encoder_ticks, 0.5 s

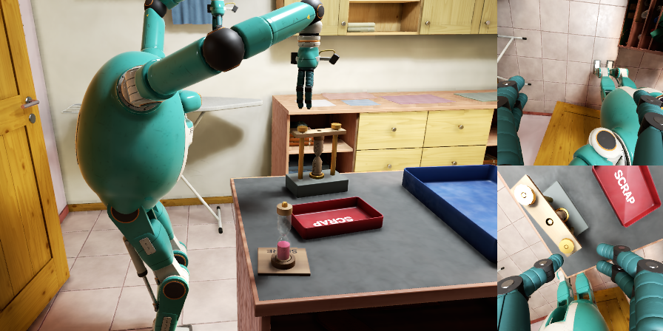R joints 108 77 -73 89 108 -104 153, 474 -317 1150, 0 0 -100, -43 -90 0, 40, tips 0 -29 145, 12 28 147, -12 28 147. L joints 17 138 25 96 -36 107 -62, 289 331 1297, 0 0 -100, 0 -100 0, 126, tips 0 75 145, 12 -74 147, -12 -74 147. Torso joints 476. Base. Camera 141 -1380 1355, 15 93 -34, 99 -16 -1
3274,2929,1219,3059,3279,862,3791,40,0,-29,145,12,28,147,-12,28,147,2239,3622,2330,3141,1641,3265,1347,126,0,75,145,12,-74,147,-12,-74,147,476,0,0,2048

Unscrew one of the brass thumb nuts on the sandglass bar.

3273,2930,1219,3057,3279,863,3788,40,0,-29,145,12,28,146,-12,28,146,2236,3625,2331,3140,1642,3264,1346,126,0,75,145,12,-74,147,-12,-74,147,476,4,19,2053
